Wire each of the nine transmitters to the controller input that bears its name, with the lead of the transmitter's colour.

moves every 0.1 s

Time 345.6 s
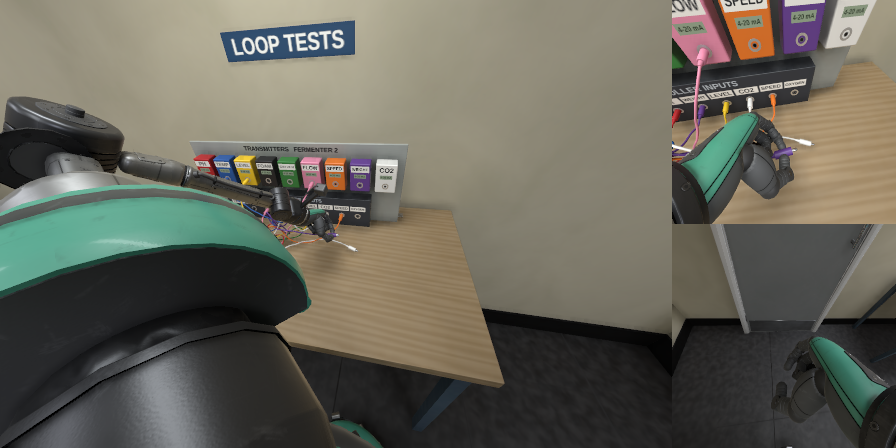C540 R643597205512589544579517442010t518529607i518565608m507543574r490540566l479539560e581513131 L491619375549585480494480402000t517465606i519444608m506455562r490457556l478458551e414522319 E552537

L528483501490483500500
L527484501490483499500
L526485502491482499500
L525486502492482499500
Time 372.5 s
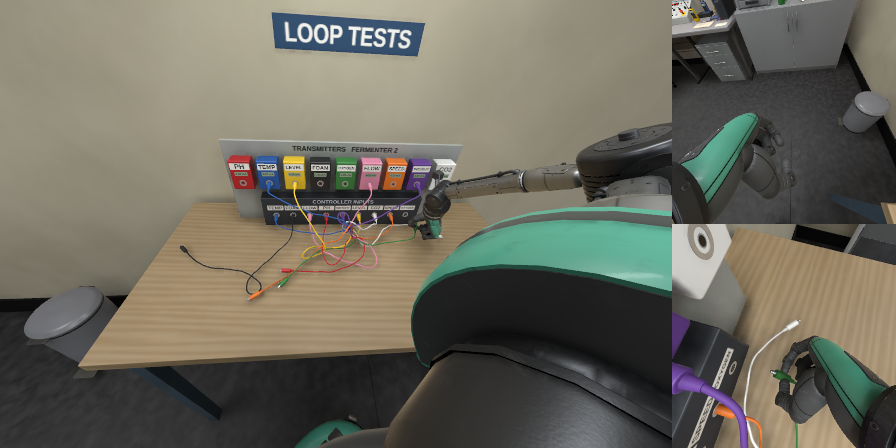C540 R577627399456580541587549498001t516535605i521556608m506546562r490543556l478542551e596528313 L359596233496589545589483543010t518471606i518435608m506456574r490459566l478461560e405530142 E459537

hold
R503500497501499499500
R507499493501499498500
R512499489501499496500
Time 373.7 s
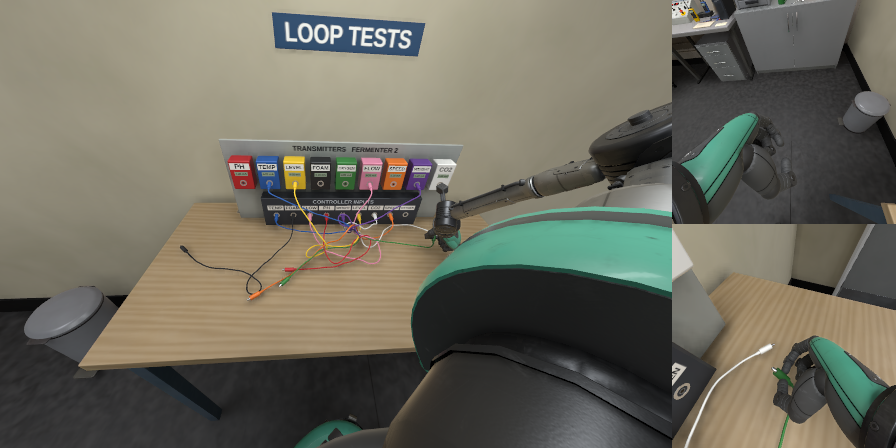C540 R591629388480586547598521505002t518534607i520556607m506546562r490543556l478542551e597522311 L359596233496589545589483543010t518471606i518435608m506456574r490459566l478461560e405530142 E459537

R505506496503499490500e512524491
R502508497503500493500t498508496i500492495m500499501e508522494
R499508499502500494500t498507496e504520498
R499508499502500494500t499508496e504519498
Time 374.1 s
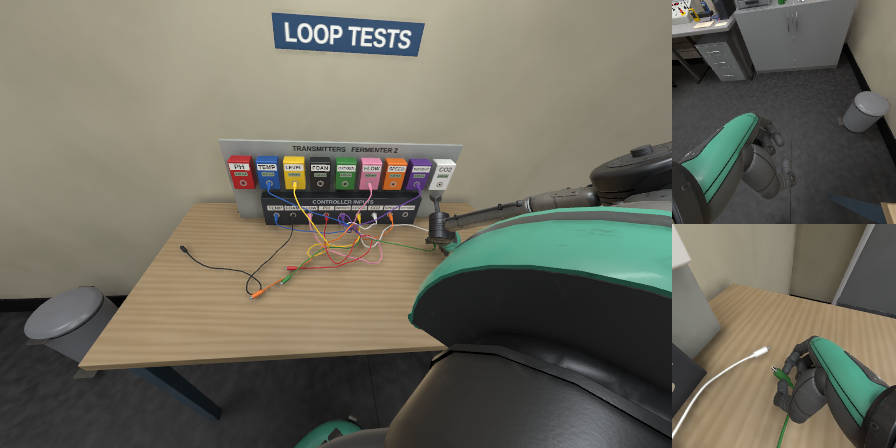C540 R593633387492586550600506506002t517534607i519556607m507545563r490543556l478542551e601532309 L359596233496589545589483543010t518471606i518435608m506456574r490459566l478461560e405530142 E459537

R499508499502499494500t499507496e502519498 Le499501500
R497509500502499495500t499509495i502490494e500518499 Le499501500
R496510501t499507496i502492495e499515501 Le499500500
R496512500e497513501
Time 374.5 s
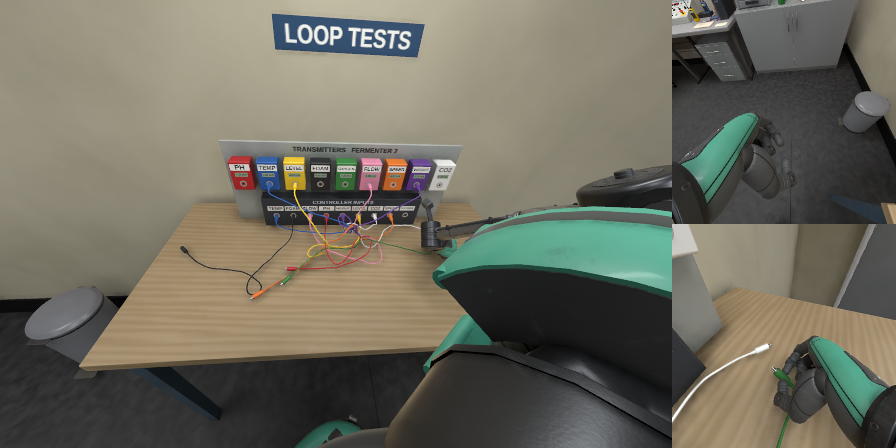C540 R592636387497585552600499507002t517534607i519556607m507545563r490543556l478542551e601539309 L359596233496589545589483543010t518471606i518435608m506456574r490459566l478461560e405531142 E459537

R497511500t499509495i502490494e498511501
R498509500t499511495i502489493e499509500 Le499498499
Rt500512494i502487492
R500502499t500513493i503485490
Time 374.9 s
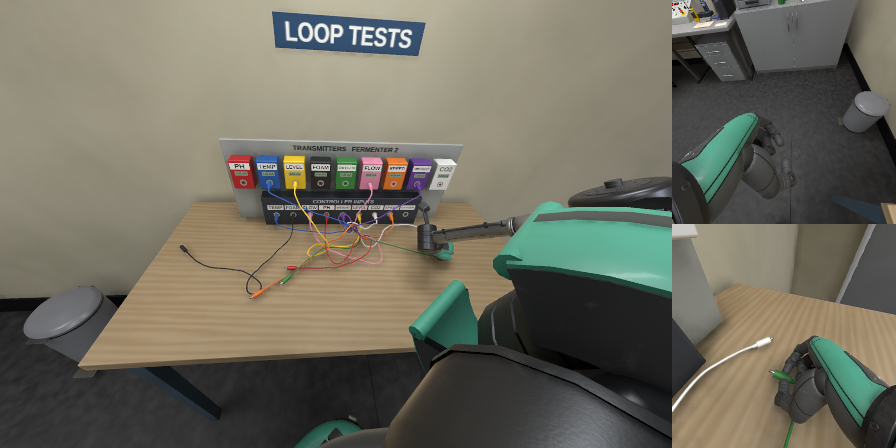C540 R591639388497585552600499507001t516535606i519556608m507545563r490543556l478542551e601542309 L359596233496589545589483543010t518471606i518435608m506456574r490459566l478461560e405530142 E459537

Rt500512494i503486490
Rt500513494
Rt500515492i503484488
Rt500516492
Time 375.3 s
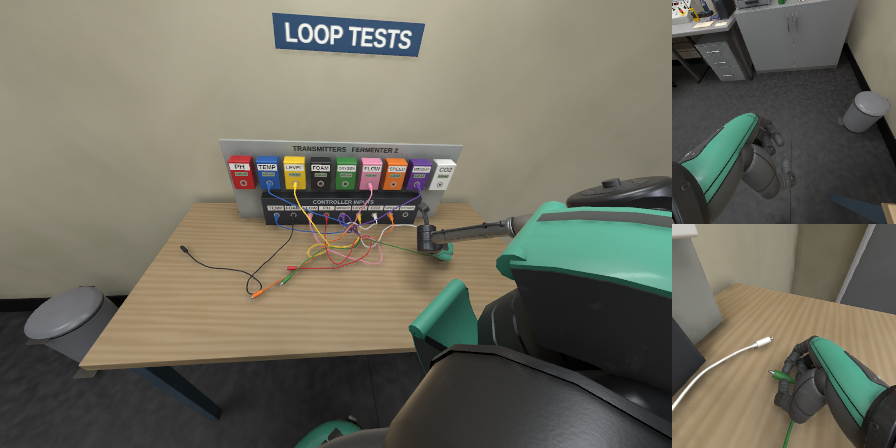C540 R591639387497585552600499507001t516535606i519556608m507545563r490543556l478542551e601542309 L359596233496589545589482543010t518471606i518435608m506456574r490459566l478461560e405530142 E459537

hold
hold
R499498500499500501500
R497492501499500502500
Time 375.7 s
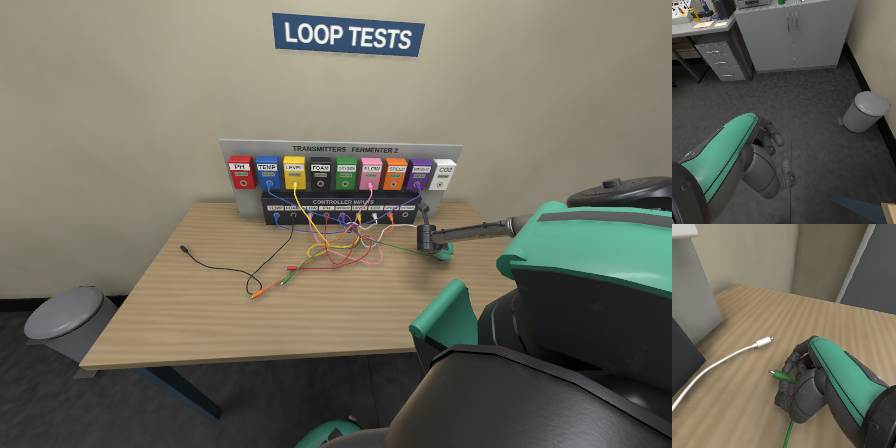C540 R591639387497586552600499507000t515535606i519556608m507545563r490543556l478542551e601542308 L359596233496589545589482543010t518471606i518435608m506456574r490459566l478461560e405530142 E459537

R493484503498499505500
R490478505497498508500e511497486
R487478506496498510500
R486480509495498512500
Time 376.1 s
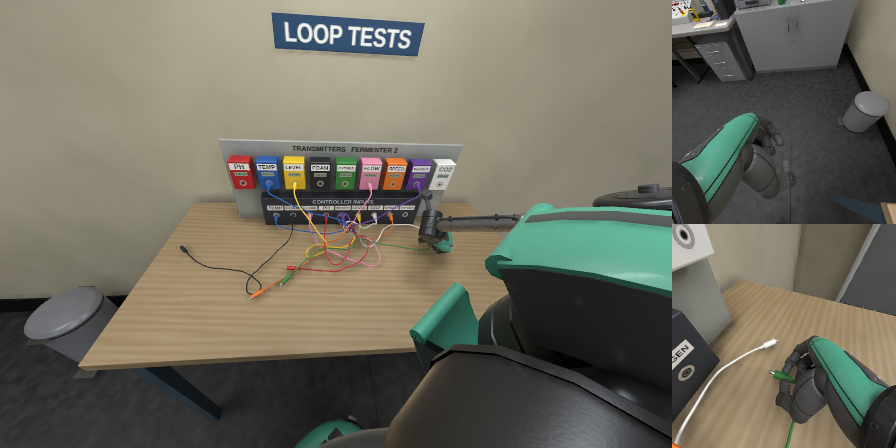C540 R586631389488587548599510508000t515535606i519556608m507545563r490543556l478542551e604542303 L359596233496589545589483543010t518471606i518435608m506456574r490459566l478461560e405530142 E459537

R484484513494498513500
R484489515493499514500t501511495i503486490m500501499
R484495518494499512500t501509496i503488492
R486499521496499509500t502505498i502492495
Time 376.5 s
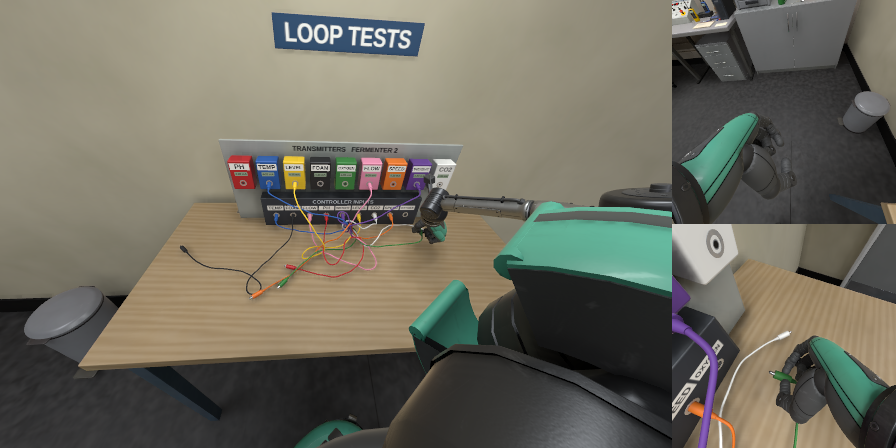C540 R579627394470587539595529508001t514535606i519556608m506545562r490543556l478542551e603542305 L359596233496589545589483543010t518471606i518435608m506456574r490459566l478461560e405530142 E459537

R489503520498499505500i502492494
R492505516
R495505512t500506497
R498504508
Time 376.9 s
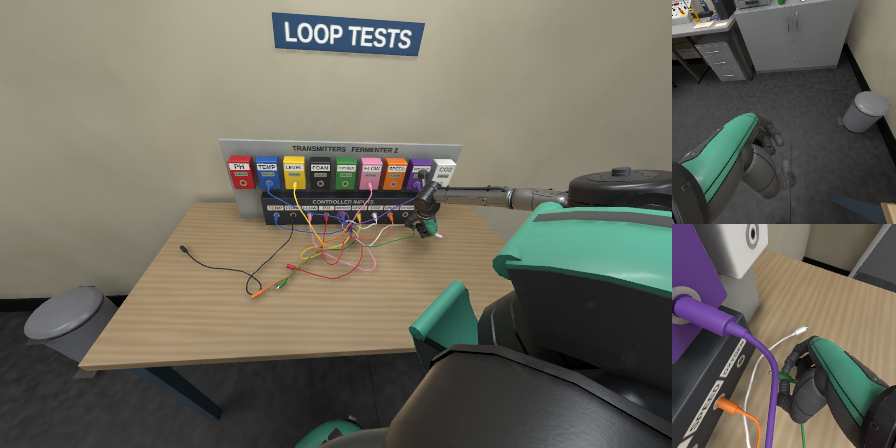C540 R575628401466586537594533508001t515535606i519556608m506546562r490543556l478542551e598540312 L359596233496589545589483543010t518471606i518435608m506456574r490459566l478461560e405530142 E459537

R500502505
hold
R500499500
hold
R500499501500501500500
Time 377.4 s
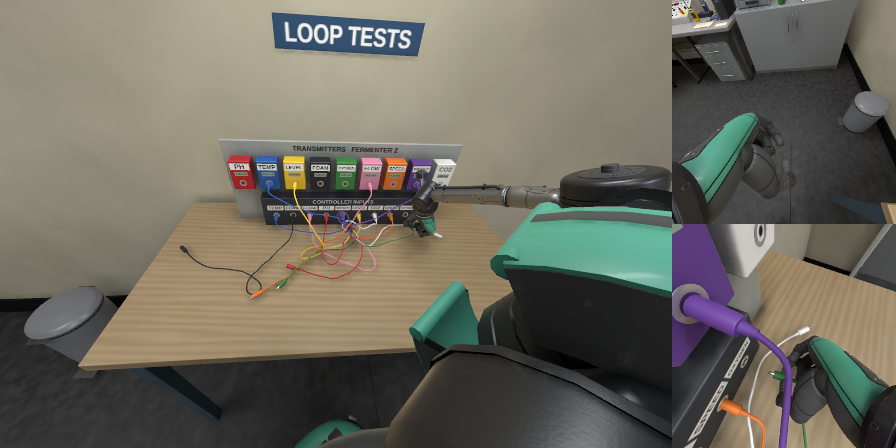C540 R575629403466586538594533508001t515535606i519556608m506546562r490543556l478542551e597540313 L359596233496589545589483543010t518471606i518435608m506456574r490459566l478461560e405530142 E459537

R500501505501504497500
R499502509502506494500
R497502513502507493500
R498503514502507494500
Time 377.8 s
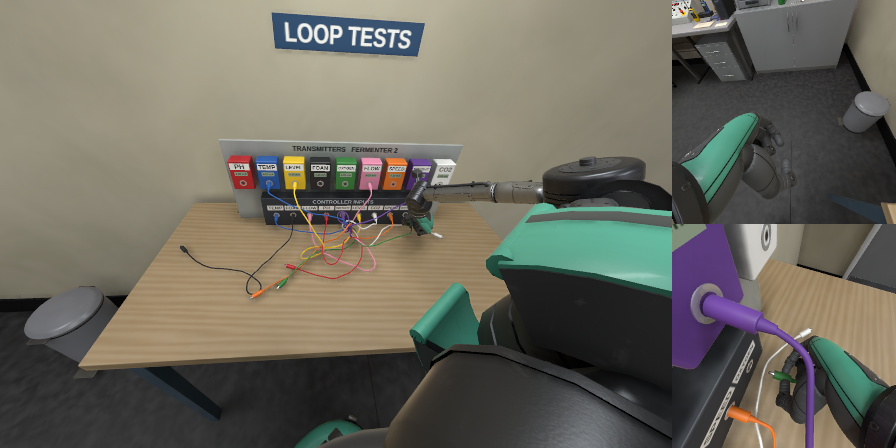C540 R575629406475587542596527502001t515535606i519556608m506546562r490543556l478542551e592539318 L359596233496589545589483543010t518471606i518435608m506456574r490459566l478461560e405530142 E459537

R498503512501505495500e483503512
R499502508501503497500
hold
R500499502
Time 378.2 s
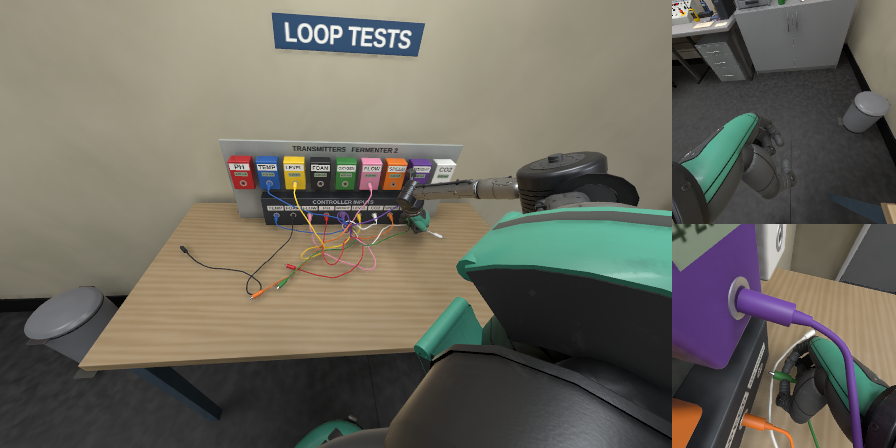C540 R574631410481588544597523497001t515535606i519556608m506546562r490543556l478542551e587540322 L359596233496589545589483543010t518471606i518435608m506456574r490459566l478461560e405530142 E459537

hold
hold
hold
hold
R499499502500502498500
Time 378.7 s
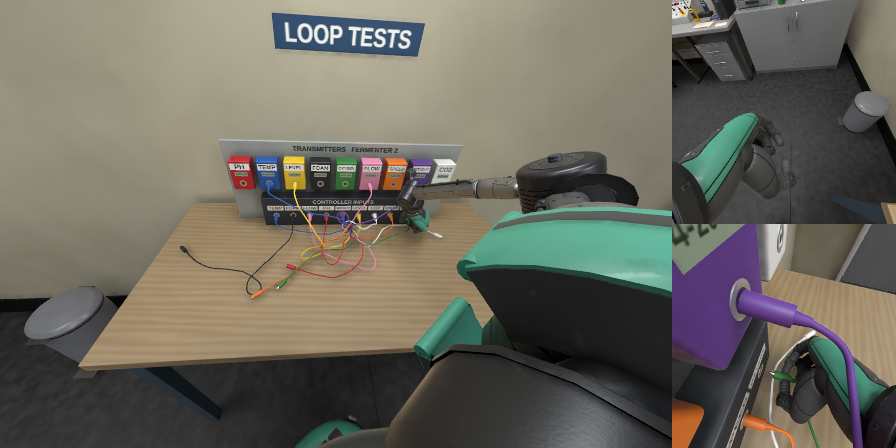C540 R574631410481588544597523497001t514535606i519556608m506546562r490543556l478542551e587540322 L359596233496589545589483543010t518471606i518435608m506456574r490459566l478461560e405530142 E459537

R498499504501503497500
R498500506501503498500
R499500506
R500499506
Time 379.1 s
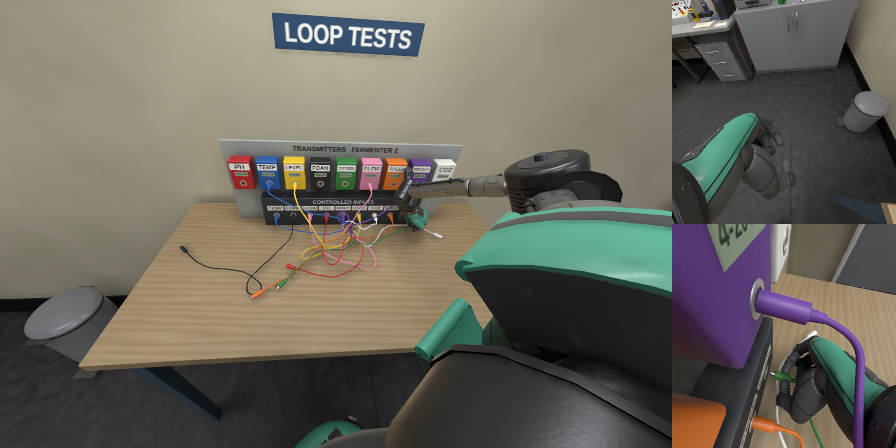C540 R574630412485588546598520494001t515535606i519556608m506546562r490543556l478542551e584541324 L359596233496589545589483543010t518471606i518435608m506456574r490459566l478461560e405530142 E459537

R500499506
R500500506
R499500505
R499500504t502507497i502489493m500499501
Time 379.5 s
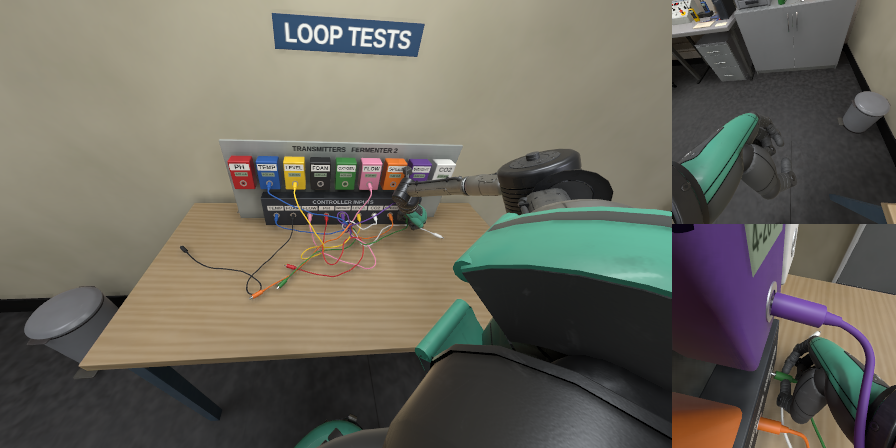C540 R574630415485588546598520494001t513535605i519556608m506546562r490543556l478542551e582541326 L359596233496589545589483543010t518471606i518435608m506456574r490459566l478461560e405530142 E459537

Rt503509496i502488491
Rt503510495i502486490
R500499502t504512494
Rt504514494i502484489
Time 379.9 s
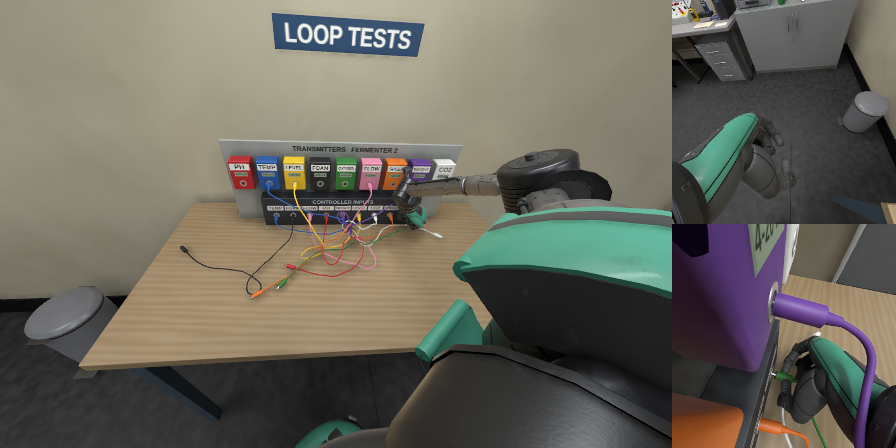C540 R574631415485588546598520494000t513535605i520556607m507545563r490543556l478542551e582541326 L359596233496589545589483543010t518471606i518435608m506456574r490459566l478461560e405530142 E459537

Rt505514493i502484488
hold
Ri503483487
R500498502500501500500
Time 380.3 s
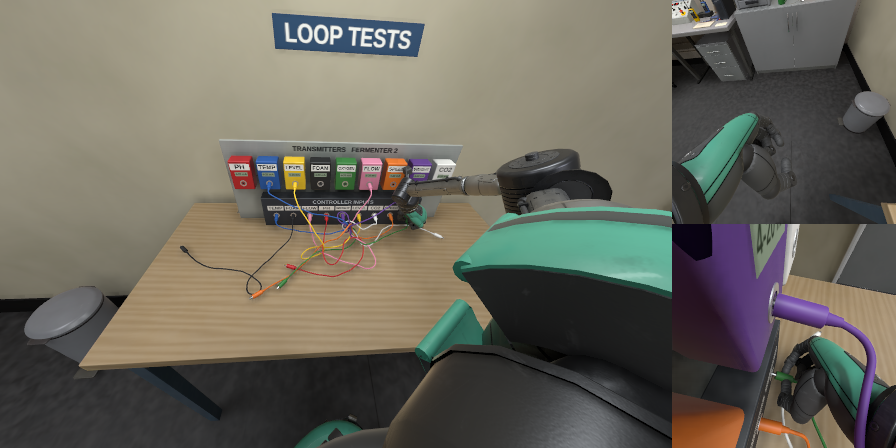C540 R574630415485588546598520494000t513535605i519556608m507545563r490543556l478542551e582541326 L359596233496589545589483543010t518471606i518435608m506456574r490459566l478461560e405530142 E459537

R500496503
R499495505
R499494506
R498495506
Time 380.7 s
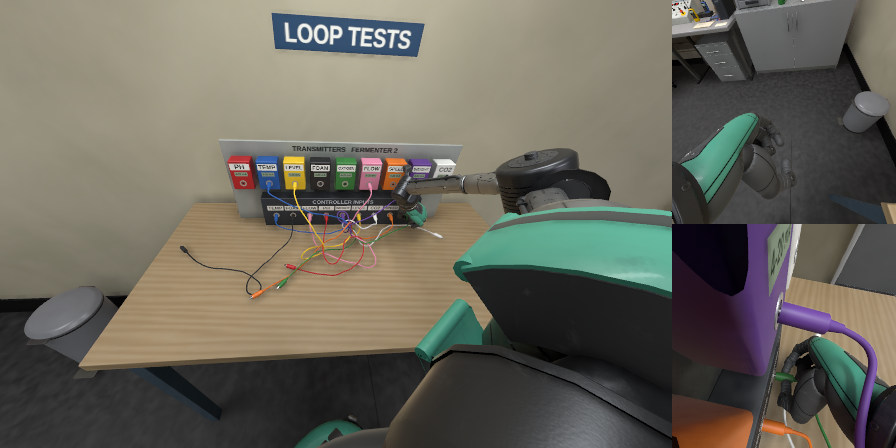C540 R574629416486588546598520493000t513535606i519556608m507545563r490543556l478542551e581541326 L359596233496589545589483543010t518471606i518435608m506456574r490459566l478461560e405530142 E459537

R498496507
R498498506
R498497506
R498497507
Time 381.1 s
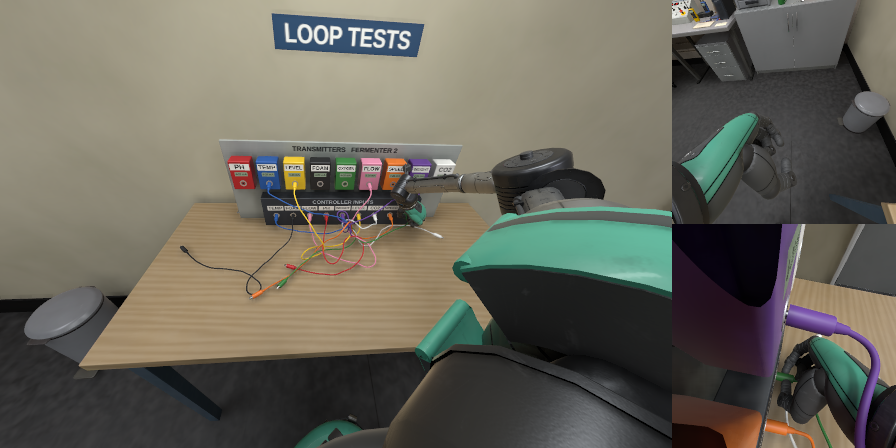C540 R574629417486588546598520493000t513535605i519556608m507545563r490543556l478542551e580541327 L359596233496589545589483543010t518471606i518435608m506456574r490459566l478461560e405530142 E459537

hold
hold
hold
R499499502t506510496i503486490
R501500499t506507498i502489492
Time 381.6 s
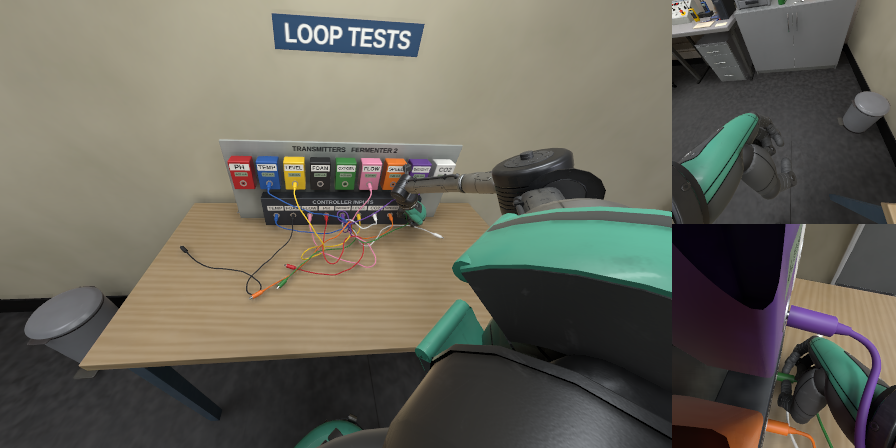C540 R574629417486587546598520493000t513535606i519556608m507545563r490543556l478542551e580541327 L359596233496589545589483543010t518471606i518435608m506456574r490459566l478461560e405530142 E459537

R501500497t506505498i502490493
R501500496t504504499i502492494
R501499495500500500500t503503499i502493495
R501499495t501503499i501494496
